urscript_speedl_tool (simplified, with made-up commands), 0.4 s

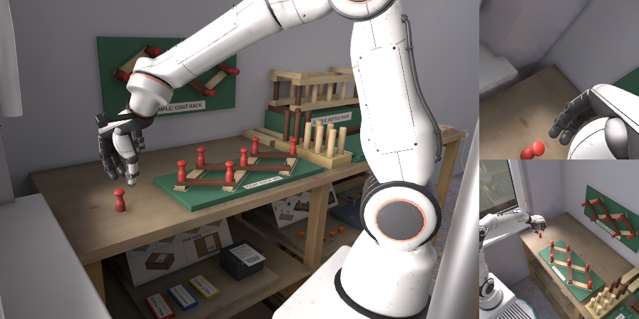R -276 347 831, 2 99 14, -74 -8 67, 34, tips 22 39 176, 34 94 178, 9 95 178, -14 57 94, -30 55 84. Base. Camera 444, 1 34 94, 100 -3 0

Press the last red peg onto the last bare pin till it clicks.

speedl(in_tool([0.034, 0.011, 0.023, 0.00, 0.00, 0.00]), a=5)
rq_move(191)
set_thumb([0.000, 0.000, 0.000])
set_index([0.000, 0.000, 0.000])
set_middle([0.000, 0.000, 0.000])
set_ring([0.000, 0.000, 0.000])
set_little([0.000, 0.000, 0.000])
set_base([0.000, 0.000, 0.000])
